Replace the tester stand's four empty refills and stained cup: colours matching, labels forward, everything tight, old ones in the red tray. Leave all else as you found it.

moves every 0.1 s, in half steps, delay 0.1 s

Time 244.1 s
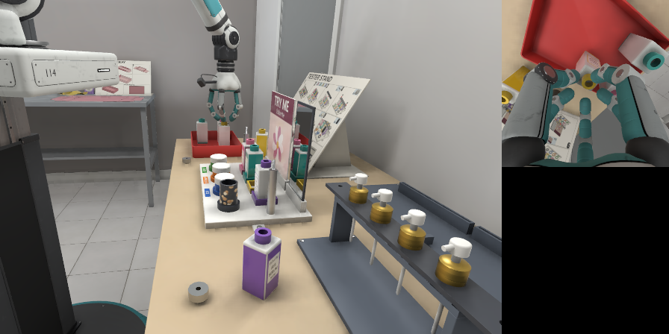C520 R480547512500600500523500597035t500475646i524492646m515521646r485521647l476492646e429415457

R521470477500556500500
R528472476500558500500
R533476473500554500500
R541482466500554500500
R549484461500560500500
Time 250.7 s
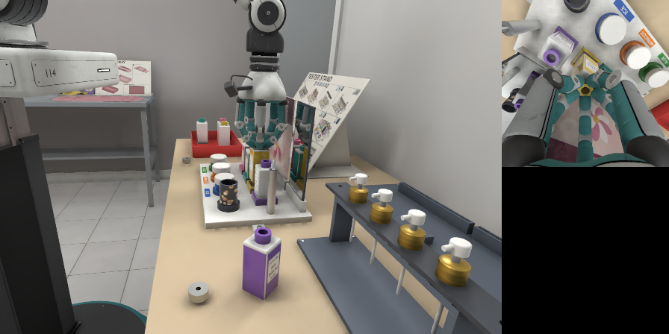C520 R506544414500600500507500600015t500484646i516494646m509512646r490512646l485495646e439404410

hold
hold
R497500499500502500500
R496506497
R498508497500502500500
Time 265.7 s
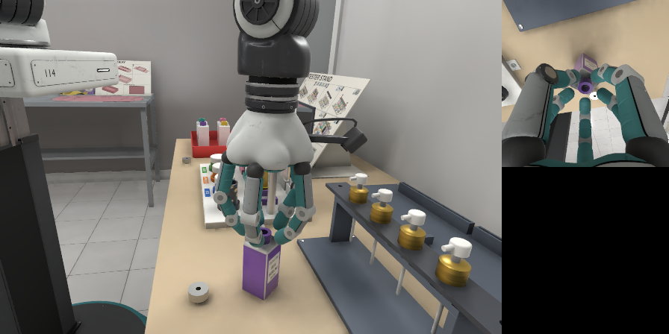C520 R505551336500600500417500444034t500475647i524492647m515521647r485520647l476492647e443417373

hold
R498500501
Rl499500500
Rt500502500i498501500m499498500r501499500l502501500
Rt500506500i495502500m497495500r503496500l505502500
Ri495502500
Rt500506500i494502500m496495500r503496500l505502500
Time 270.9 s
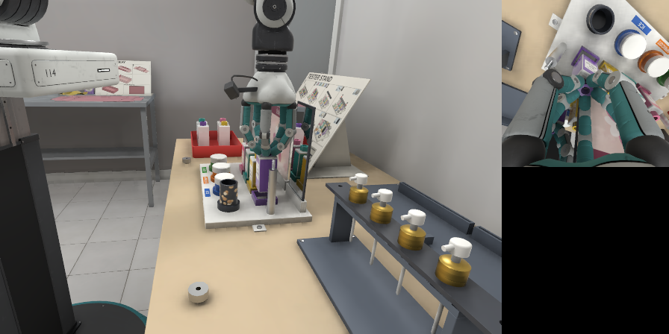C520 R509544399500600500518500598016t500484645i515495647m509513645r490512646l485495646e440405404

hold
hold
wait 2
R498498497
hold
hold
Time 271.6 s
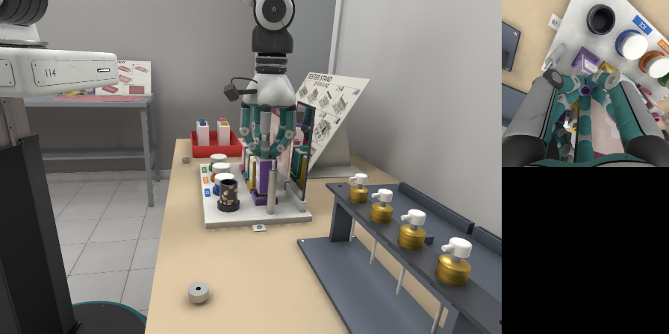C520 R509544399500600500518500598016t500484645i515495647m509513645r490512646l485495646e441406404

Rt499509495i483505489r509491493
hold
hold
R496498497500498500500
R494502497500494500500
R494506497500494500500
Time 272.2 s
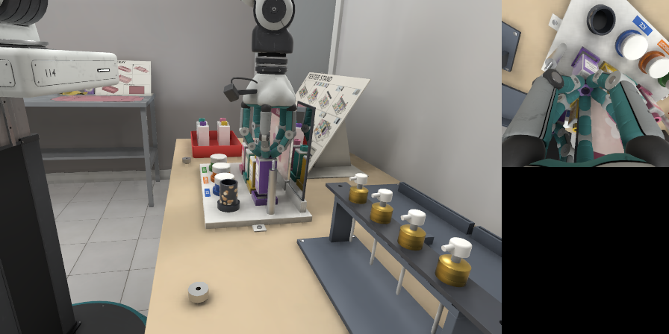C520 R509544399500600500518500598016t500484645i515495646m509513645r490513646l485495646e441406404

R495508498
R497508499
R497510499
R497510499
R496512497
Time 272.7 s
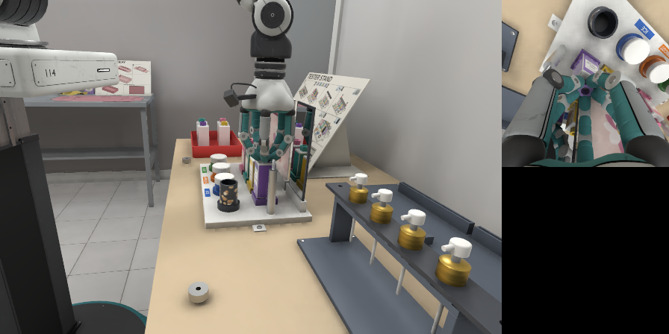C520 R509546399500600500515500599016t500485645i515495646m509513645r490513646l485496646e442407404

R496498497i484504491m493490493
hold
hold
hold
R497498499
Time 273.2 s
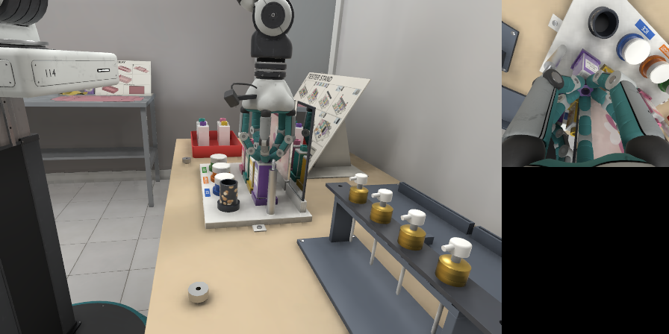C520 R509546398500600500515500599016t500485645i515495646m509513645r490513646l485496646e442407403

hold
R497500499
R497504499
R497508499
R496512500
R495516498t499508496i484504492r510490493l517503490
R496498497
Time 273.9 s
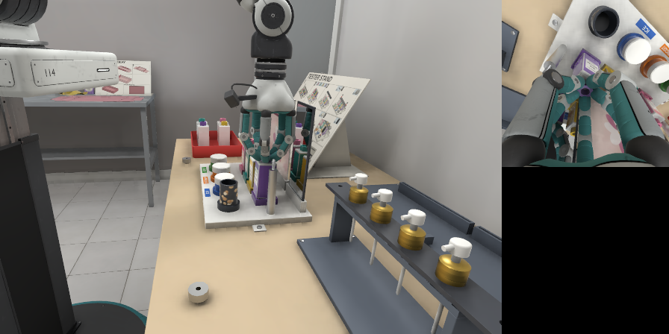C520 R509546398500600500515500599016t500485645i515495646m509513645r490513646l484496646e442407404

Ri485505492m494489493r510488491l516504491
hold
hold
Rm492490493r509489492
R497496499
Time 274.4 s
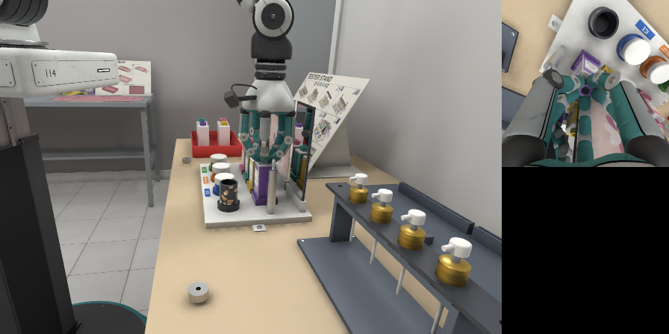C520 R509547398500600500515500599015t500484645i515495647m509513645r490512646l485496646e442407403

R497492499
R497482499
R497482499
R497490499i483505490r509490493l515504492
hold
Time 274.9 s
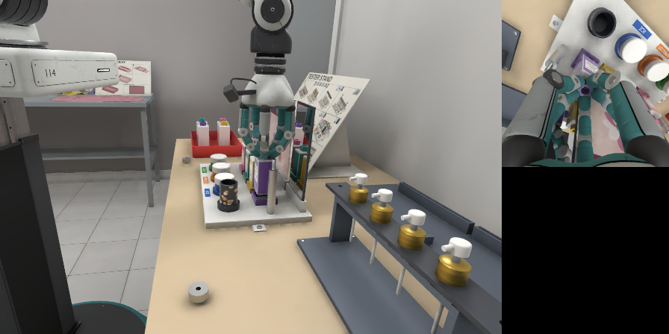C520 R509544398500600500515500599015t500484645i515495647m509513645r490512646l485496646e440406404

hold
hold
R501502497500498500500
R501506497
R499508498
R499508498
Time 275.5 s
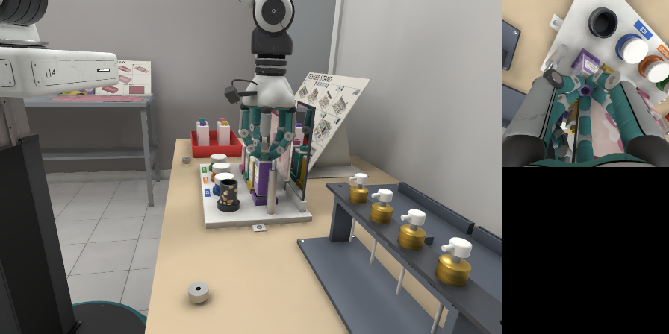C520 R509545398500600500514500599016t500484645i515495647m509513645r490512646l485496647e441406404

R496508497
R496508497
R497510499i482505489m493491493
R499510498
R499508498
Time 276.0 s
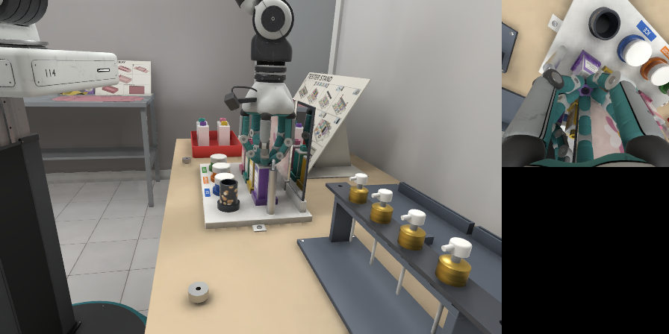C520 R509548398500600500514500599016t500484645i515495647m509513645r490512646l485496647e443408403

R497506499
R497502499
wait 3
Rt500507497i486504492m494493496r507493495l512502494
Rt500502499i495501498m498498499r502497499l504501498
Rt500499500i501500500m501500500r500501500l499500500
hold
Rt500499500m500500499r500501500
Rt500499500i501499500m500501500r499501500l499499500
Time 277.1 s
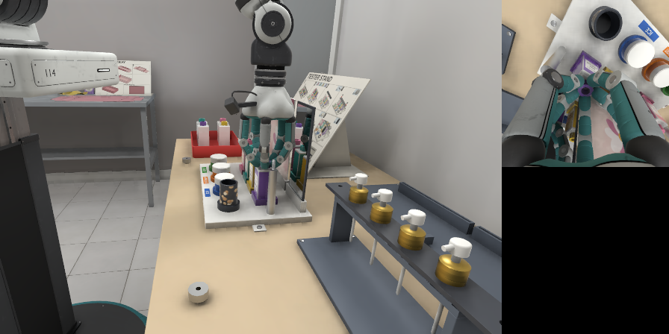C520 R509549398500600500514500599019t500483646i517495647m510515645r489514647l483496647e444408403

Rt500497500i503499500m502502500r498502500l497499500
Rt500494500i508497500m505506500r496506500l492497500
Rt500494501i509497500r495507500l491496500
Rt500495501i508497500m503504501r496507500l491496500
Ri502499500r497506500l494497500
Ri499500500m500500501l496498500
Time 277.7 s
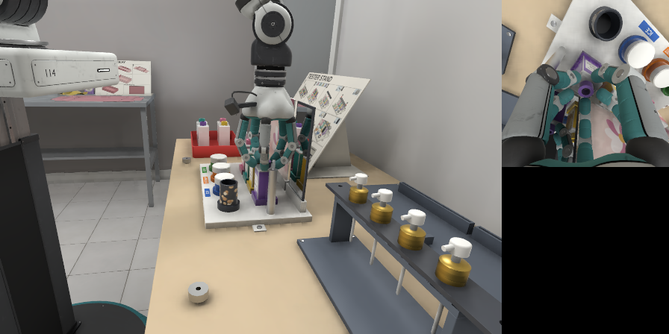C520 R509550398500600500514500599034t500476647i525492646m515520646r485521646l475492646e444409403

Rr500501500l501500500
Rr501498500l503501500
hold
Rr502497501
Rl503501500
R497496499t500498500i502499500m501502500r499501500l501500500
R493484499t500494500i505498500m504504500r497505500l496499500
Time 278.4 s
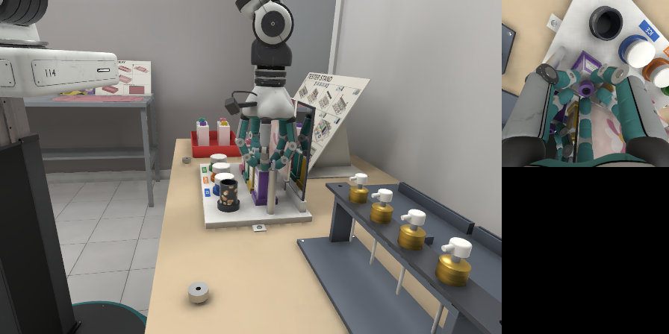C520 R509549398500600500514500599034t500475647i524492646m514520646r485520647l475492647e444408403

R487472498t500493500i506498500m504506500r495506500l494498500
R468472492500498500500r497505500
R448482488500496500500i503499500m502503500
R441494485
R444508481500496500500l499500500
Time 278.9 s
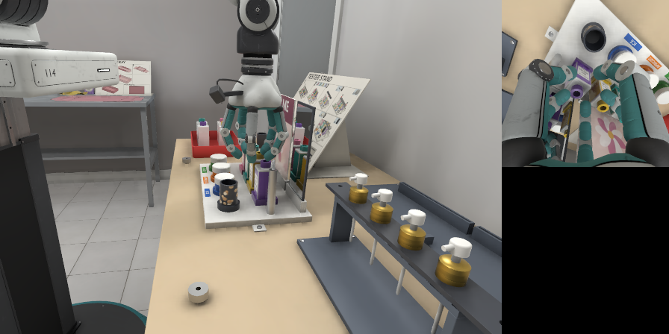C520 R501544397500600500513500599048t500468647i530490646m518526646r481526647l470490647e438403403

R453526473500494500500
R463540470500494500500
R474546473500496500500
R483544482500496500500
R490540490
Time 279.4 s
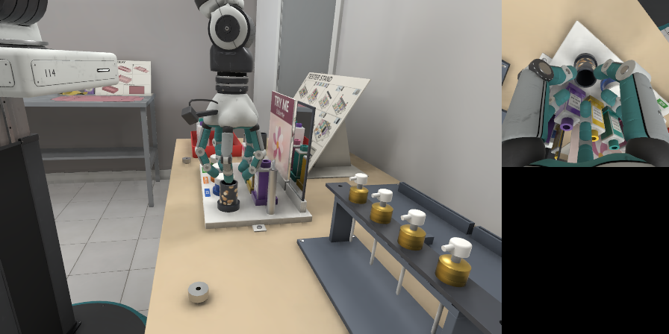C520 R491554390500600500508500600048t500468647i530490646m519526646r481526647l470490647e438404399

R496532497
R497518499
hold
hold
hold
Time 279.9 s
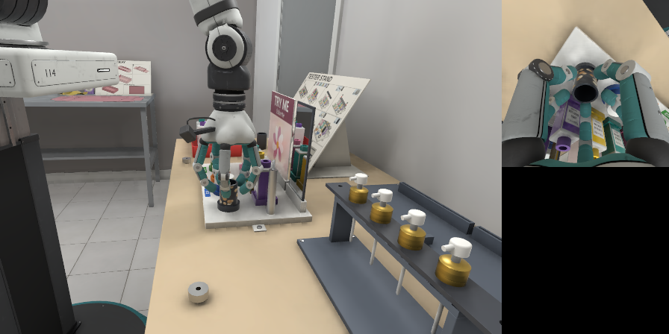C520 R490560390500600500508500600048t500468647i530490646m519526646r481526647l470490647e442408398

Rt500502500i499501500m500499500r501498500l502501500
Rt500505500i496502500m498496500r503496500l505502500
Rt500505500
Rt500505500i495501500m497497500r503496500l505501500
Rt500505500i495501500m497497500r503496500l505501500
Rt500505500i495501500m497497500r503496500l505501500
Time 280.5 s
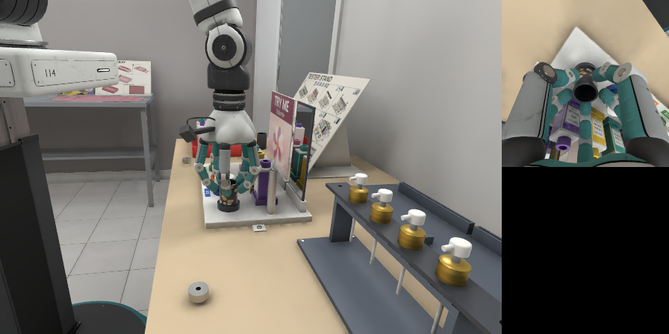C520 R490560390500600500508500600038t500474647i526492647m517523646r484522647l475492647e442408398

Rt500505500i495502500m497496500r503496500l505502500
Rt500501500i495502500m497496500r501498500l505502500
Ri499500500m499498500r500499500l501500500
Rt500505498i494502497m497495498r504494497l506502497
Rt500510495i489504493m494491494r508489493l512504493
Rt500513494i484505492m491487492r510485491l516505491
R499496498i485505492m491488492
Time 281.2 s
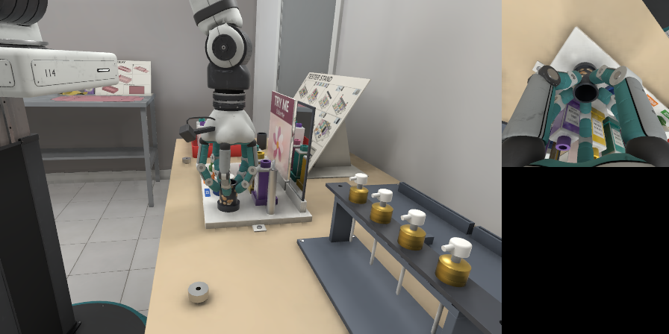C520 R490560390500600500508500600031t500477647i522493647m514520647r486520647l478493647e442408398

R498478501
R497458504
R495450523500502500500
R493450545500506500500
R490452569500508500500
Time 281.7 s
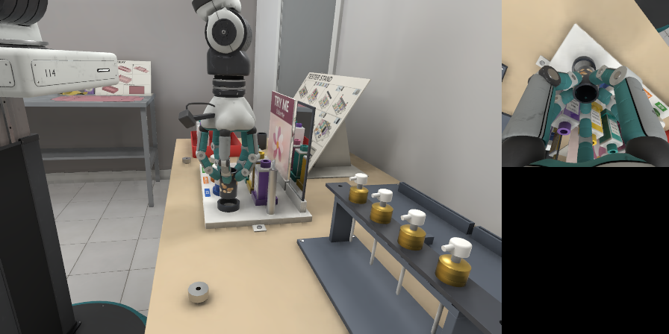C520 R490553392500600500508500600029t500478647i521493646m514519646r487519646l479493646e437403400

R489454591500510500500
R486460606500510500500
R484466616503510501500
R483476622503510501500
R481486623503510501500
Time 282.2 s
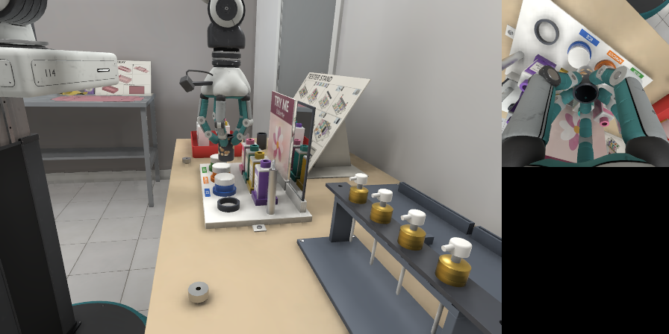C520 R487541417500600499517501599029t500478647i521493646m514519646r487519646l479493646e427396412

R481494623503510501500
R482498624502510499500
R480504625502510499500
R479510624503510501500
R478516622503512501500
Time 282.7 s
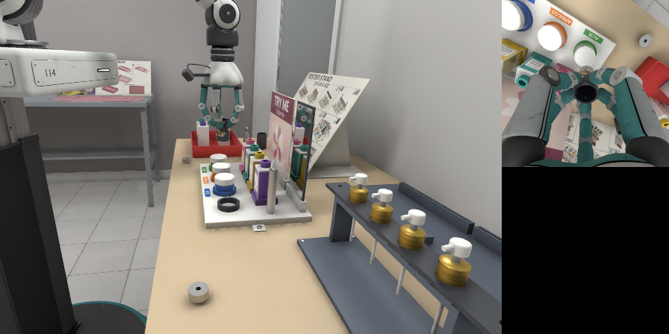C520 R482540452501600499527501596029t500478647i521493646m514519646r487519646l479493646e424397426

R477520620503512501500
R475526617503514501500
R475534608502514499500
R479542585502512499500
R484548562503510501500
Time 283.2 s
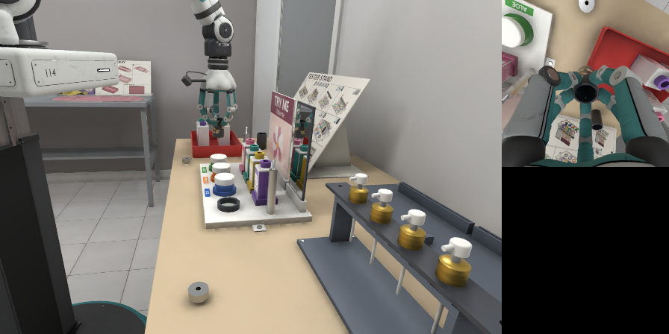C520 R476547484500600499538501592029t500478647i521493646m514519646r487519646l479493646e426404443

R491550533503506501500
R496550509
R498542501
R499534498
R499520498
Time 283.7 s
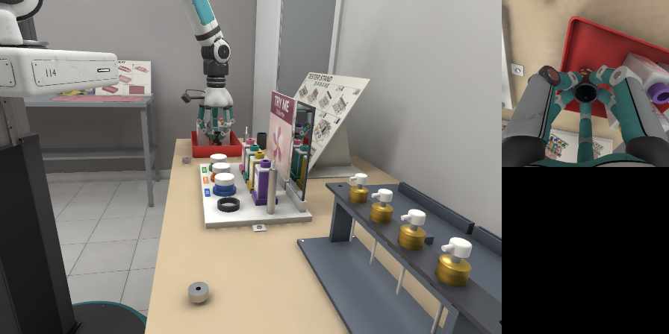C520 R474560493500600500542500591029t500478647i521493646m514519646r487519646l479493646e431413453

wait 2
Rt500508496i489503495m493492495r507490495l511503495
Rt500503499i496501499m498497499r502496499l504501499
Rt500499500i501500500m501500500r499500500l499500500
hold
Rt500499500m500501500r500501500
Ri501500500m500501500r500501500l499500500
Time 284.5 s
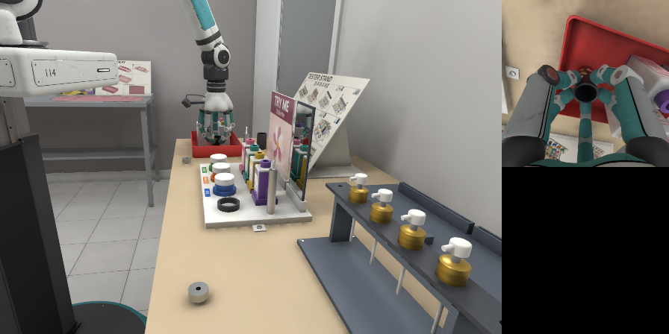C520 R474562493500600500542500591032t500477647i523493647m515520647r486520647l478493647e432415454

Rt500497500i503499500m501503500r498502500l497499500
Rt500492499i507498499m504506499r496506499l493497499
Rt500491500i508497500m505507500r495506500l492497500
Rt500494500i505498500m504504500r497504500l494498500
Rm501501500
R497498499m500499500
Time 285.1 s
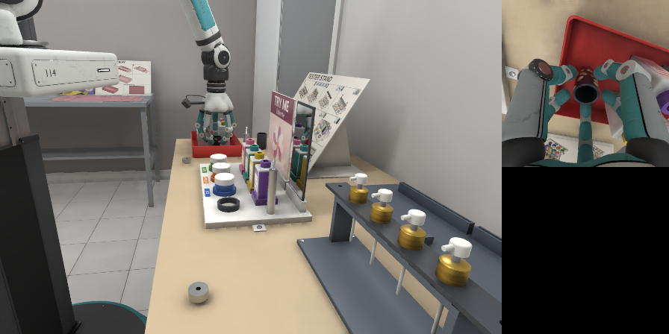C520 R474563493500600500542500591048t500468647i530490646m519527646r482526647l470490646e432415454

R497494499
R499476498
R499454498
R504444500
R514446504
R523456508
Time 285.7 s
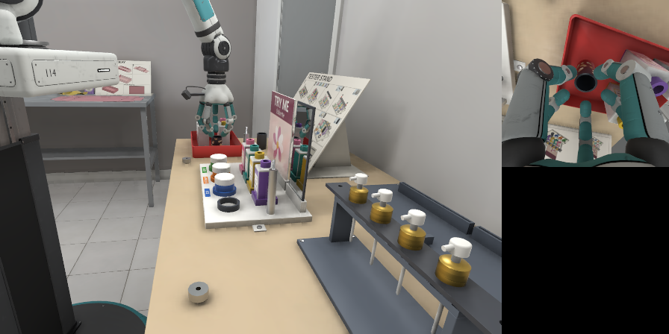C520 R474555493500600500542500591048t500468647i530490646m519526646r482526647l469490647e429410451

R532466512
R545476519
R557486525
R576494538
R592500550
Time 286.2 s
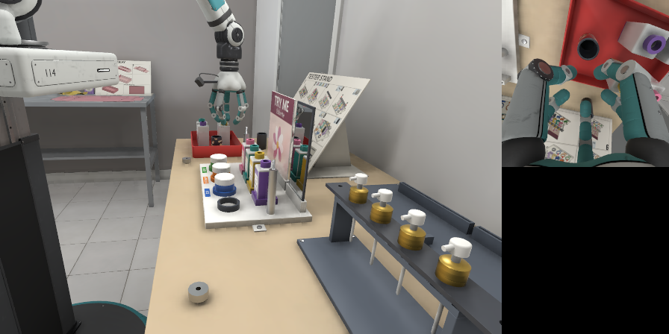C520 R485547498500600500542500591048t500468647i530490646m519526646r482526647l469490647e431411450

R589506554
R578514550
R563524540
R549534530
R529536516
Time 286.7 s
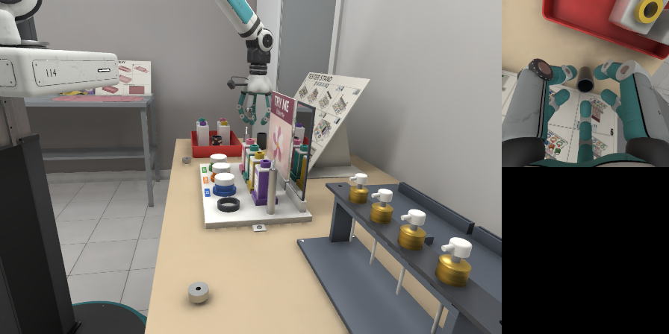C520 R506549511499600500542500591048t500468647i530490646m519526646r482526647l469490647e443430457

R513532507
R500516500
R497502499
hold
hold
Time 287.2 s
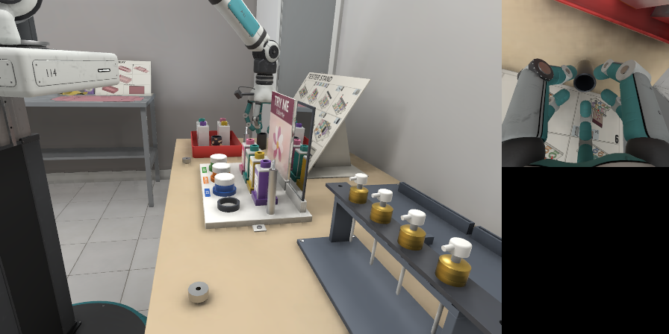C520 R512557514500600500542500591048t500468647i530490646m519526646r482526647l469490647e446438460

R499512498
R498524497500502500500
R498528497
R499522498
R499512498
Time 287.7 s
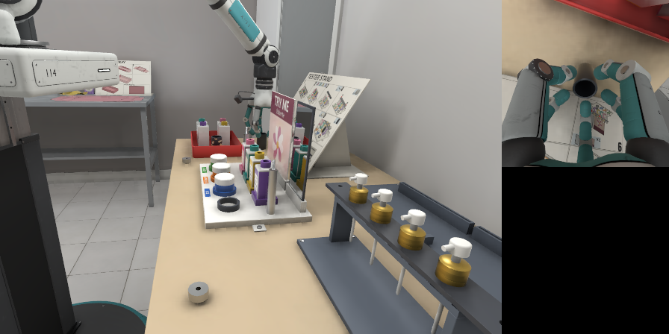C520 R512561514500600500543500590048t500468647i530490646m519526646r482526647l469490647e447440460

hold
hold
R496496497
hold
Rt500502500i499500500r501498500l501501500
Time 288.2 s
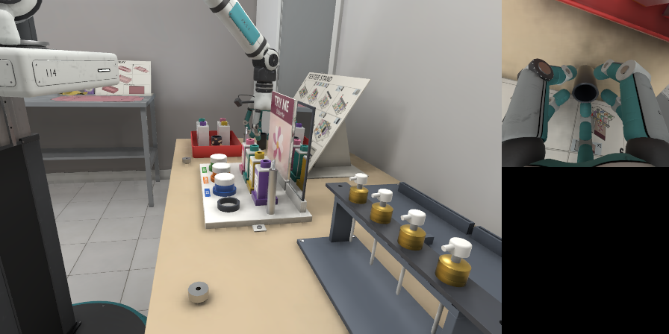C520 R512563514500600500543500590048t500468647i530490646m519526646r482526647l469490647e447442461

Rt500505500i496501500m498497500r503495500l504502500
Rt500505500
Rt500505500i496502500m497497500r503495500l505501500
Rt500505500i496502500m497497500r503495500l505501500
Rt500505500i496502500m497497500r503496500l505501500
Rt500505500i496501500m498497500r503495500l505502500
